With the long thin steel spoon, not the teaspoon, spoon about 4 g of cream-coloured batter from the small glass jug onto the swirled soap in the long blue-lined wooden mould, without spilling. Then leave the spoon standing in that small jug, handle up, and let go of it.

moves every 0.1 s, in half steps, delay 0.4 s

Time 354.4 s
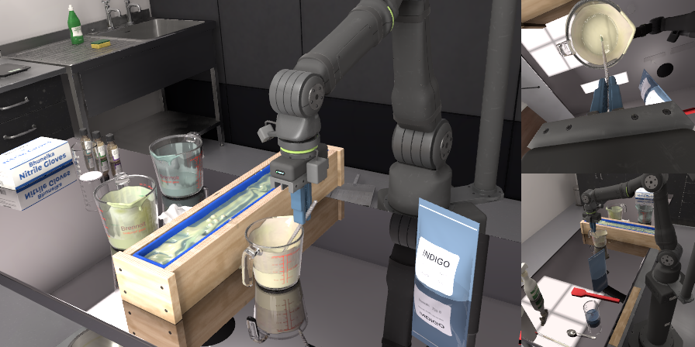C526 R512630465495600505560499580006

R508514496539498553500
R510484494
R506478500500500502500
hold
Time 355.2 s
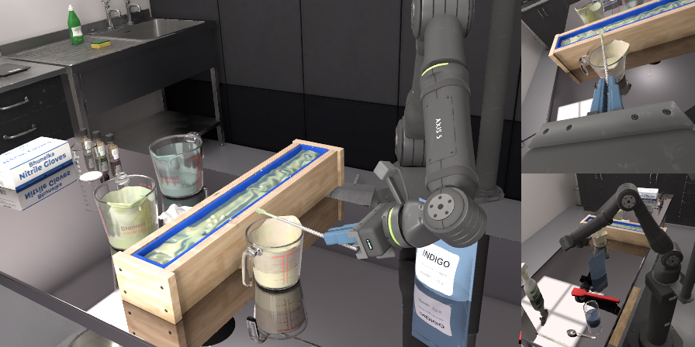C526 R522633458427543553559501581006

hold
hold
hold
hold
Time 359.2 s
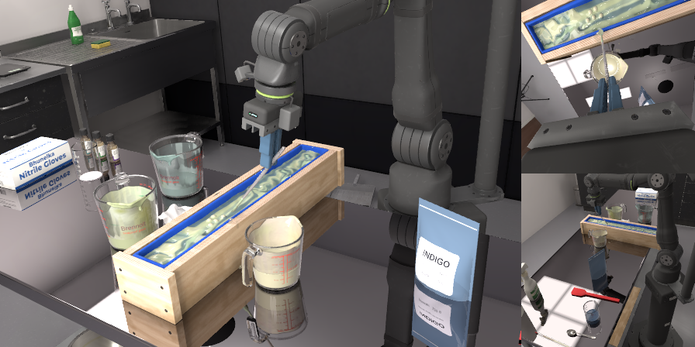C526 R500606477486598511560500580006

R490596508498500500500
R490580508502500502500
R492552506502500504500
R492534506502500504500
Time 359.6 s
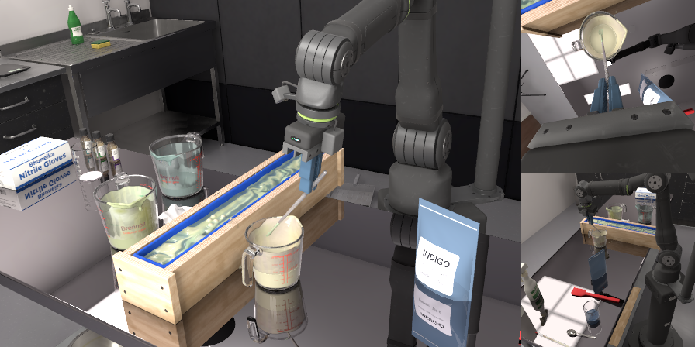C526 R515615464487599510560500580006

R498516504
hold
hold
hold
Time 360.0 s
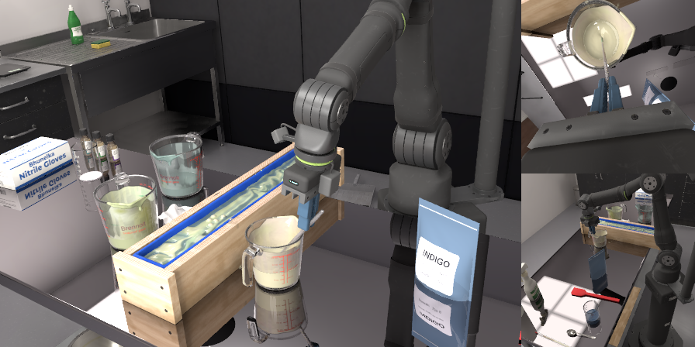C526 R513632465486599510560500580006

hold
hold
hold
hold
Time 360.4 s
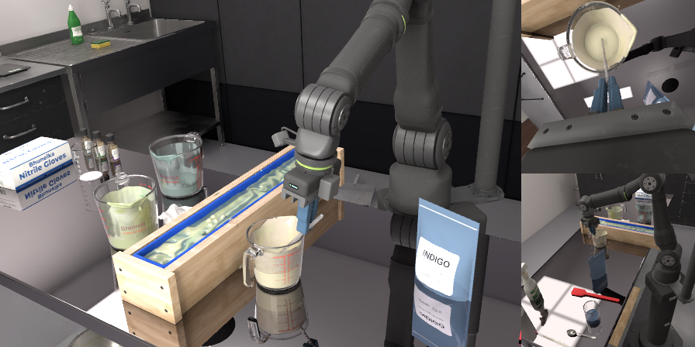C526 R512633465485598511560500580006

R500508502500500500536
hold
hold
hold
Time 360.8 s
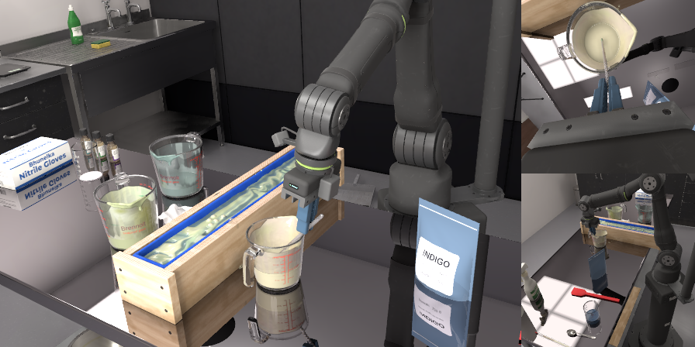C526 R512633465485598511560500580006

hold
hold
hold
hold
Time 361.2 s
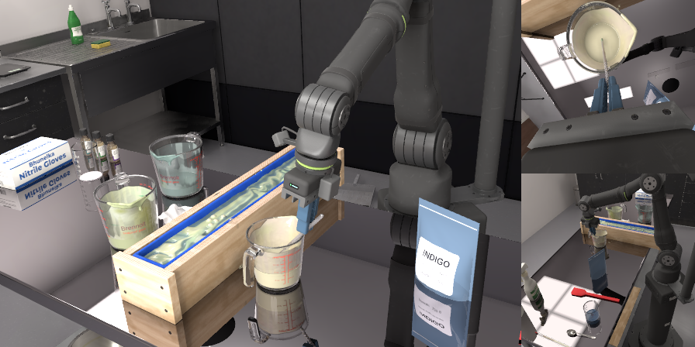C526 R512633465485598510560501580006

hold
hold
hold
R496484502
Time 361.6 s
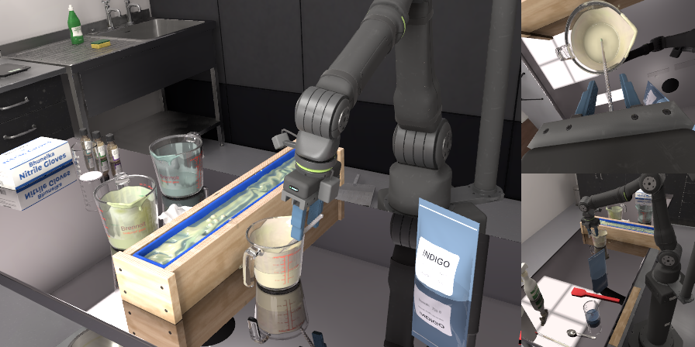C526 R512634466485598511560500580042

R490466506500502500500
R482454507498514500500
R474456503496530498500
R472474499496544498500
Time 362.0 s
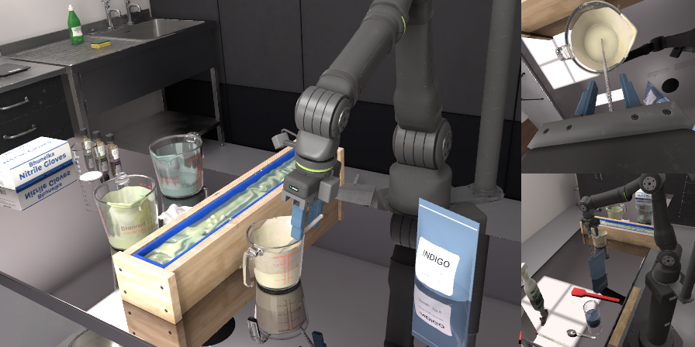C526 R512634466485598511560500580042

R470496495494556500500
R472508491492560500500
R470510491492560498500
R470512491492560498500
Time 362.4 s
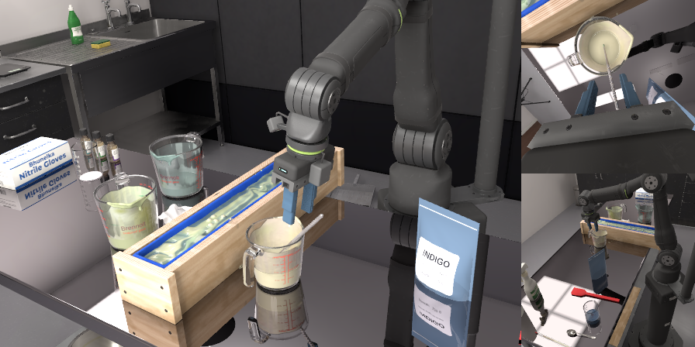C526 R509626467487599510568501573042

R472514491492560500500
R470518491492560500500
R470524489492560498500
R470526491492560498500
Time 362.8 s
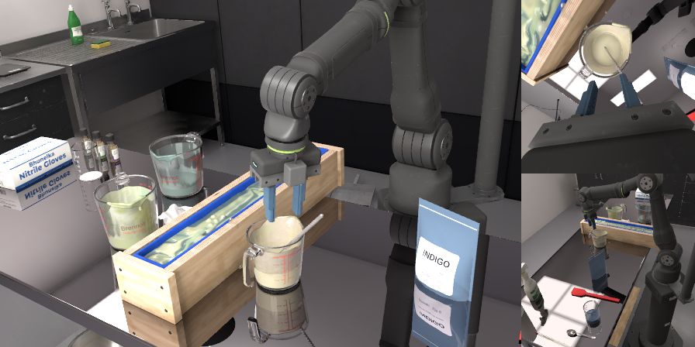C526 R502626465493599510593503537042

R470526491492560500500
R472526491492558500500
R474524491494552500500
R480518491494540500500
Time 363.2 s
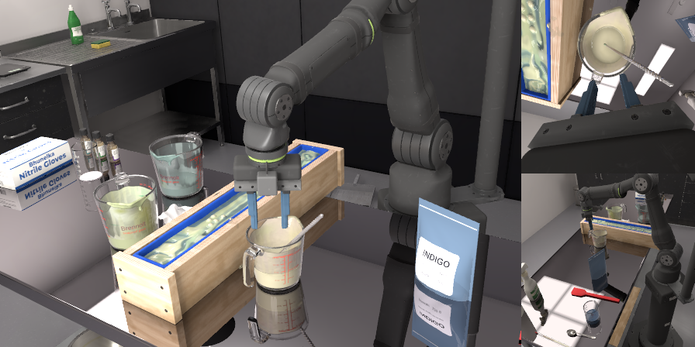C526 R496630463497600507600503493042

R486512496496526500500
R492506498498514500500
hold
hold
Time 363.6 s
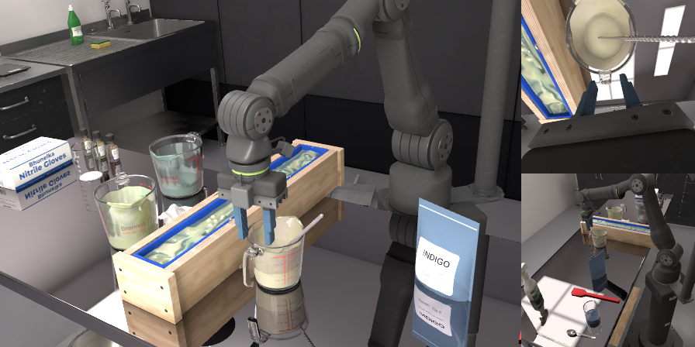C526 R490635461500600502588501452042

hold
R502514500
R500530500
R500542500
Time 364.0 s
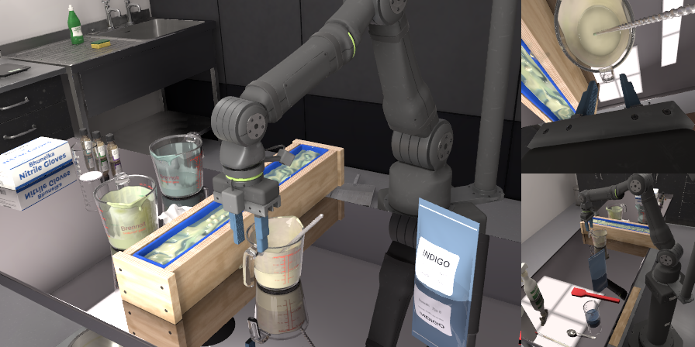C526 R488637460500600500581500441042

R500548502
R502542502
R500530500
R500516500
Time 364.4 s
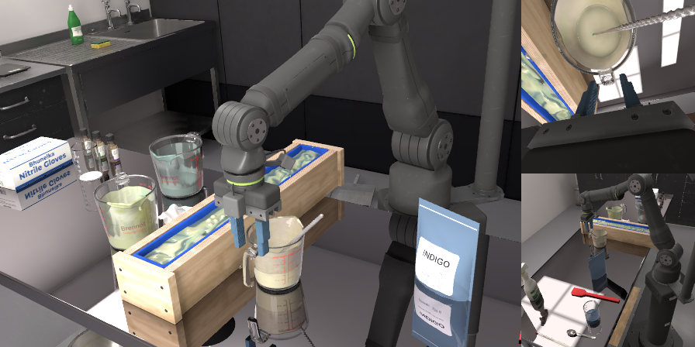C526 R488640460500600500581500441042

hold
hold
hold
R500500500500500500460
